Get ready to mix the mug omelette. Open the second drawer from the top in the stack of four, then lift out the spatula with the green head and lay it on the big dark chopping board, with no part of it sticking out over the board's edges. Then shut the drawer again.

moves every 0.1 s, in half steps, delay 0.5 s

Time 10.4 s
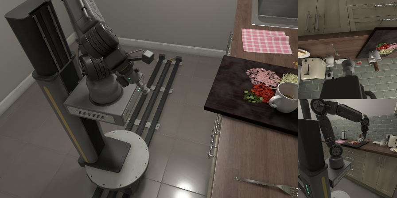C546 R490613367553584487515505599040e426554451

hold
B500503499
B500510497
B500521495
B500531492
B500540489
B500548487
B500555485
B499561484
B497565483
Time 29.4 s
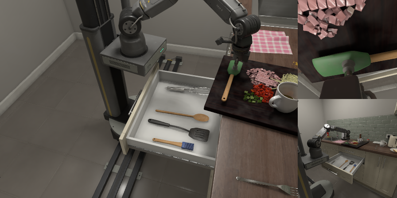C546 R583655438500600500456500410000e537589511

R500512500
R500500500
hold
hold
hold
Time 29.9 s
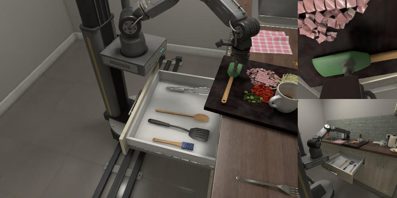C546 R583658438500600499456500410000e538590511

hold
hold
R500500500500500500530
hold
hold
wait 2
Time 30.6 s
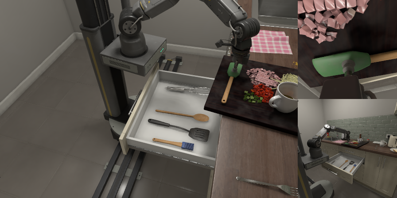C546 R583658438500600500456500410000e538590511

hold
hold
hold
R497482498501500498500
R490464497500500496500
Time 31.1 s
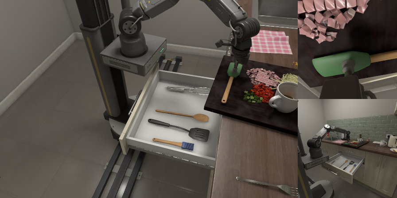C546 R583658438500600499456500410040e538590511

R469458493502502485500
R448462490504502477500
R423478485505504473500e448436502
R406498482506504471500e443440494
R397514482505504473500e442446485
R396522483502504476500e446456478
R400530485502506480500
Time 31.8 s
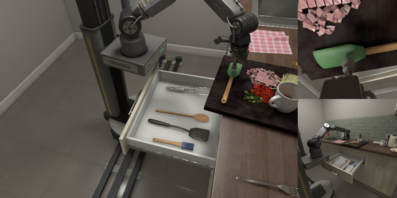C546 R582653438503600500456501410040e534585512

R400534485501506482500
R401536486500504484500
R402538489500504484500e472490461
R401540491499506486500e479498457
R401542491498506487500e482504452
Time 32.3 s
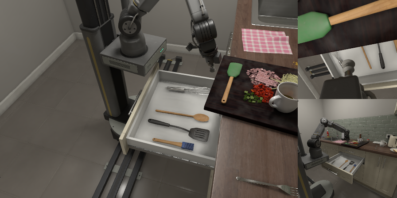C546 R555652433531595503455518413040e519569509

R403544492498506487500
R404546495498506487500
R404546497497508489500
R404546497496508491500e488530430
R405548496496506491500e487538423
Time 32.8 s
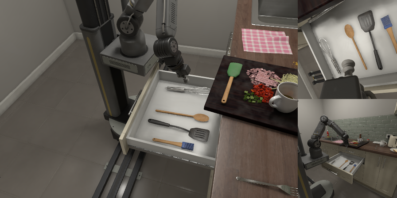C546 R528662430546589501454525415040e509565498

R407550497494508490500e477544417
R408552499493508491500e468548416
R407554501493508491500e459554416
R408556499492508490500e448562414
R412558500492508490500e438566420
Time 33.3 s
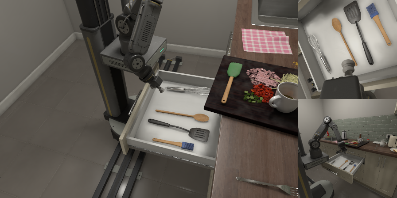C546 R501674429556583495451529418040e505570481

R414562501492510490500e431572425
R417566500490510489500e424578432
R422572498490512489500e419584441
R429578495488512488500
R442586492486512487500
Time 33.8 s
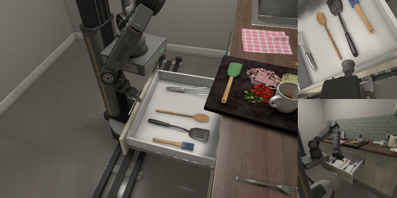C546 R478688428562577487448529420040e495584458

R456590488485514486500
R480586483483514485500
R502576480482514487500e458580492
R523554481485510489500e481558496
R534534481491508492500
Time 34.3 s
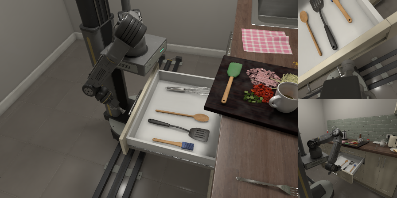C546 R453708428569567473443527422040e473606440

R534516485
R528506491498502499500
R516500496
R505500499
hold
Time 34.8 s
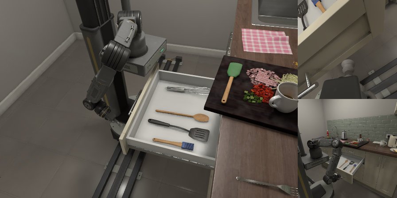C546 R450730423573553456437523425040e457628436

hold
R512500495
R524498491
R539498486
R552500482
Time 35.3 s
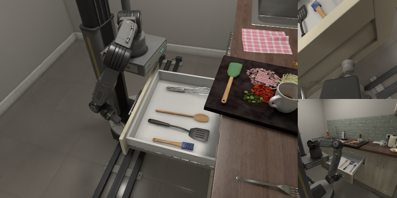C546 R456732421572550453436523426040e459629436

R574500476
R589502471
R598500467
R606500465
R609500464
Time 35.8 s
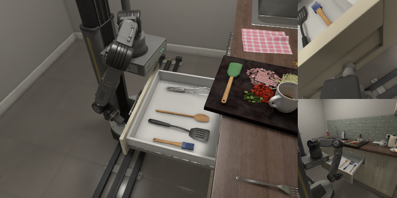C546 R460732419572550453436523426040e461628435

R608500466
R606500465
R606498465
R607498463
R609500464
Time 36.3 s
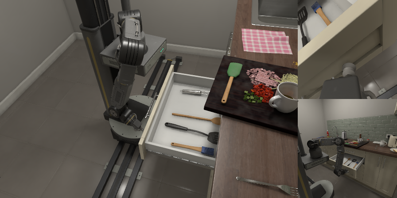C546 R485732411572550453436523426040e474624436

R609500464
R608500466
R608498466
R608498466
R604498466
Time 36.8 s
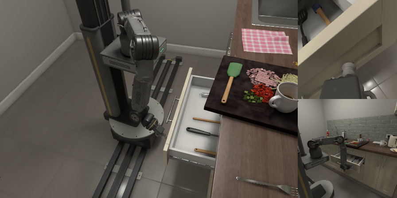C546 R512732401572550453436523426040e488622438

R600500468
R592500470e526522511
R582500474
R569498478
R560498480
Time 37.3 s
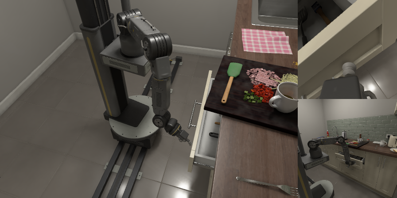C546 R540732392572550453436523426040e500624442

R551498484
R542500488
R531500490
R518502492
R511498497
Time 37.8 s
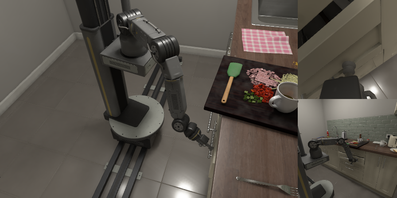C546 R561732385572550453436523426040e507629445

hold
hold
R505500499
R503498499
R493490505
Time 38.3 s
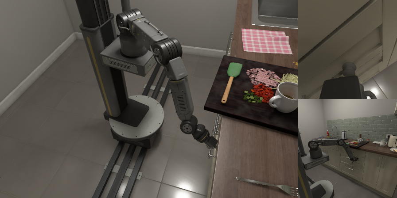C546 R569732382572550453436523426040e510633447

R480478514
R463466524
R445460530e481436496
R434464529e474440494
R432470525
R440476520
R450482517
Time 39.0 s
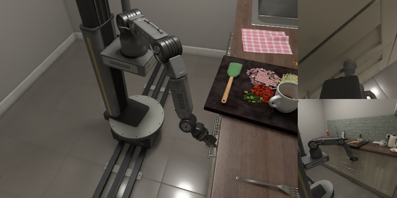C546 R567729384573550453436523426040e510630447

R463488511
R474490508
R486494504
hold
hold
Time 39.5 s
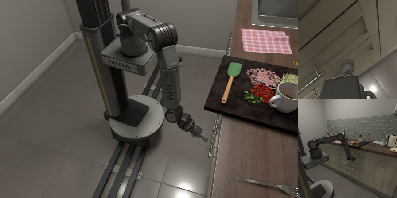C546 R550720391572550453436523426040e505615446

hold
hold
hold
hold
hold
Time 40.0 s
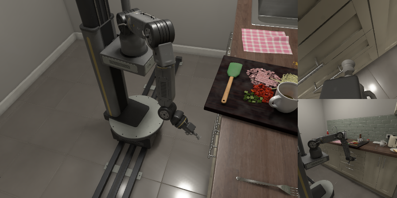C546 R544718393572550453436523426040e502611446

hold
hold
hold
hold
hold
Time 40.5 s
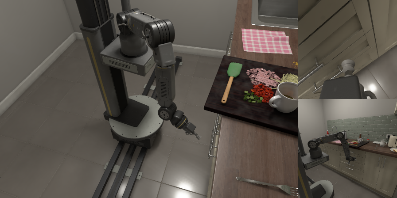C546 R544718393572550453436523426040e502611446

hold
hold
hold
hold
hold
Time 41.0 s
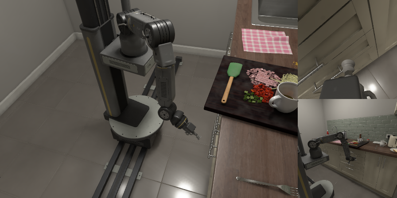C546 R544718393572550453436523426040e502611446

done
